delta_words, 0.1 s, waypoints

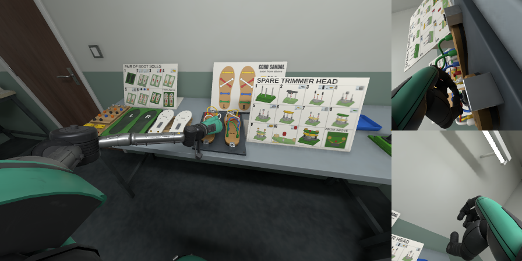R 406 -129 185, 34 66 67, 30 -75 59, 15, tips 17 26 106, 17 68 108, 6 44 74, -10 40 66, -21 39 59. L 69 409 545, 3 41 91, -99 13 -2, 0, tips 16 -38 107, 19 -52 109, 7 -45 63, -10 -44 55, -22 -42 51. Base. Head 28 33. Camera 463, -3 63 78, 100 6 0

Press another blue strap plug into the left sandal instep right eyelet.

R away 2 tipnear 1 tipright 1 close 1t500500500i501500499m500500500r500500500l501500500 L left 1 down 9 tipnear 1t504481488i504518486m500500500r500500500l500500500 B500500500 E497500
